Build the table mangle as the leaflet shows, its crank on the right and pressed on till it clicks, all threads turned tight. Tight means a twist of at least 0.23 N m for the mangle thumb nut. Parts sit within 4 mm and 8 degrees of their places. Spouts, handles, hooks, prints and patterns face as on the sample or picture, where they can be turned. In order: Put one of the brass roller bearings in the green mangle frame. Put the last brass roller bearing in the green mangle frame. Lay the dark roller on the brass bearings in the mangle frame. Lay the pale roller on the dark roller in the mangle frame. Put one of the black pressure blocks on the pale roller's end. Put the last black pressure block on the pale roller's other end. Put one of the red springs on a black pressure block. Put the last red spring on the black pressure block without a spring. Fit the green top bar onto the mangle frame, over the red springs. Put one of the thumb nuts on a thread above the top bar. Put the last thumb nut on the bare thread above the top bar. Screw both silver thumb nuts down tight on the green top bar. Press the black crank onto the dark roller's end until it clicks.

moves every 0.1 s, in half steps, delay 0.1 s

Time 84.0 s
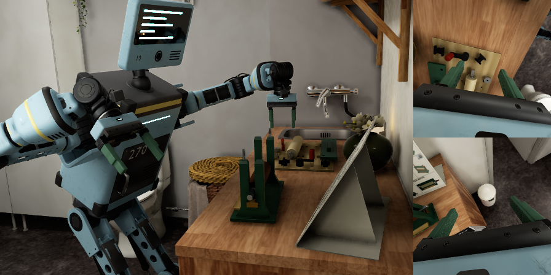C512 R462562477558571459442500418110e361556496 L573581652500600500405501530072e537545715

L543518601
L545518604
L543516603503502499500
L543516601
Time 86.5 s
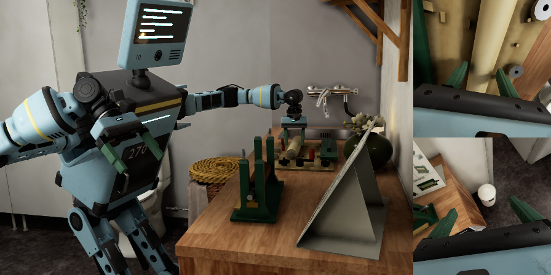C512 R462562477558571459442500418110e360555496 L594614708500600500405500531060e523558737

L499512502
L500504500
hold
L500500500500500500480
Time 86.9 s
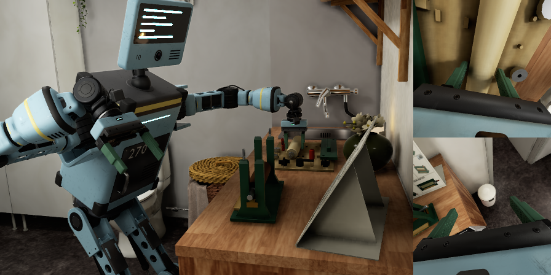C512 R462562477558571459442500418110e360555496 L595617708500600500405500531060e523559737

hold
hold
hold
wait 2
L500484500
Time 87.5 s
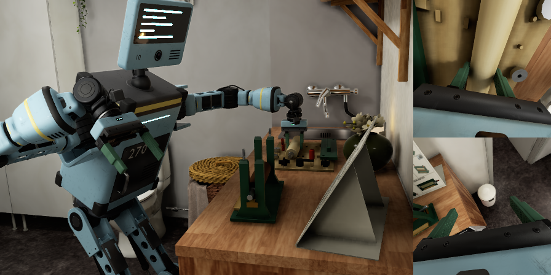C512 R462562477558571459442500418110e360555496 L595617708500600500405500531049e523559737

L500464500
L501440498
L500424496
L494422487
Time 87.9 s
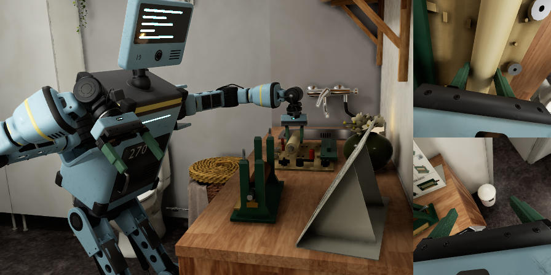C512 R462562477558571459442500418110e360555496 L594609709500600500405500531049e523558737

L486426475
L474430456e503480499
L463432439
L455432430
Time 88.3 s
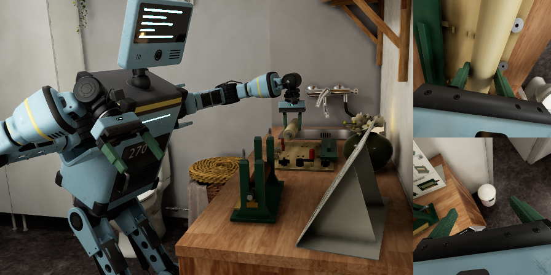C512 R463562477558571459442500418110e360555496 L590593701501600500405501531049e523554736

L454432428500498500500
L453434425
L450440422
L448448417499500502500e519476471
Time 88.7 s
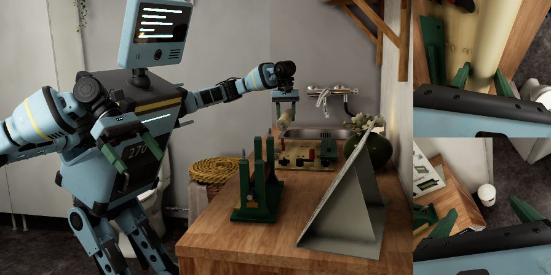C512 R462562477558571459442500418110e360555496 L580579686501600500404501530049e525551734

L445458413499498502500e520474469
L443470411e521476467
L443478411
L443482406
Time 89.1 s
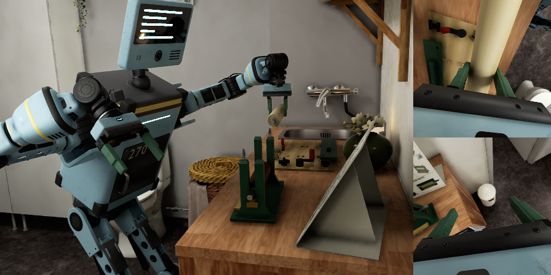C512 R462562477558571459442500418110e360556496 L569571667500600500404500528049e530546728

L441488406499498502500
L441488406
L442488408
L442488410500500500500e524474436
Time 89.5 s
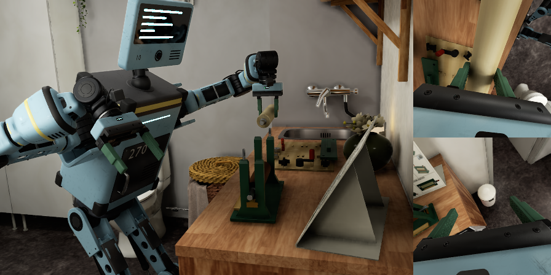C512 R462562477558571459442500418110e360556496 L556569646500600500404500527049e536542717

L442488410500498500500e519466430
L442486408e516466427
L442486408
L444486409
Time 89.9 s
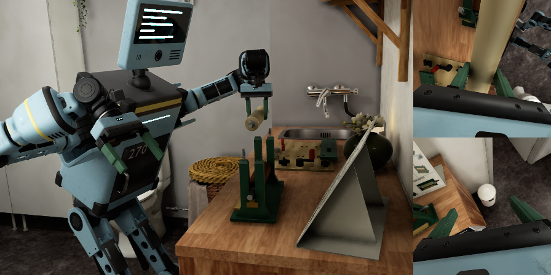C512 R462562477558571459442500418110e360556496 L544566626500600501404500526049e540536701

L442486408498498499500
L443488411
L443488413e493472410
L449488419499498502500e488474417
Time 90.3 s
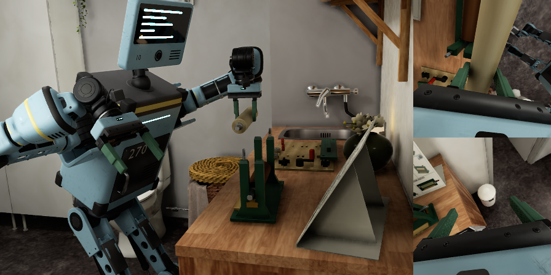C512 R462562477558571459442500418110e360556496 L531564606501600500403501525049e542531682

L457488431e486478429
L471492453
L481494472
L492496488
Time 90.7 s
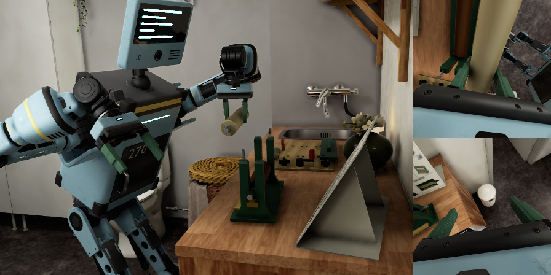C512 R462562477558571459442500418110e360555496 L523563593500600500403500524049e539526667

hold
hold
L509498488
L519500473
